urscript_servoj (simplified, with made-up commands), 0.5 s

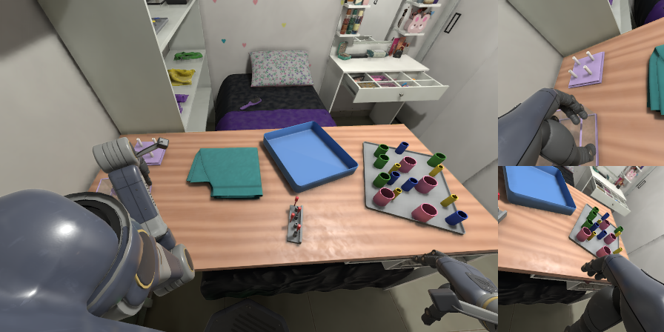R joints 97 18 -71 142 31 -107 -1, 328 -274 185, 0 0 -100, 100 0 0, 96, tips 15 -12 123, 21 106 124, 4 106 125, -13 107 122, -28 104 102. L joints 42 19 10 115 -7 -97 4, 330 513 150, 0 -1 -100, -51 -86 0, 39, tips 15 -20 124, 24 -74 125, 6 -73 125, -10 -40 66, -21 -39 60. Torso joints 657. Base. Head 24 49. Camera 103 32 665, 60 27 -75, 41 -91 0
right: servoj([1.6916, 0.3132, -1.2361, 2.4728, 0.5430, -1.8683, -0.0226])
right: rq_move(0)
right: set_thumb([0.015, -0.012, 0.123])
right: set_index([0.021, 0.106, 0.124])
right: set_middle([0.004, 0.106, 0.125])
right: set_ring([-0.013, 0.107, 0.122])
right: set_little([-0.028, 0.104, 0.102])
left: servoj([0.7294, 0.3245, 0.1713, 2.0158, -0.1251, -1.6933, 0.0714])
left: rq_move(153)
left: set_thumb([0.015, -0.020, 0.124])
left: set_index([0.024, -0.074, 0.125])
left: set_middle([0.006, -0.073, 0.125])
left: set_ring([-0.010, -0.040, 0.066])
left: set_little([-0.021, -0.039, 0.060])
set_torso([0.657])
set_base([0.000, 0.000, 0.0000])
set_head([0.4220, 0.8486])

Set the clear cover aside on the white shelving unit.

right: servoj([1.6901, 0.3144, -1.2354, 2.4727, 0.5433, -1.8684, -0.0214])
left: servoj([0.9307, 0.4728, 0.2431, 1.8070, -0.1713, -1.6229, 0.0400])
left: rq_move(152)
left: set_ring([-0.010, -0.041, 0.066])
set_base([0.000, 0.000, 0.0002])
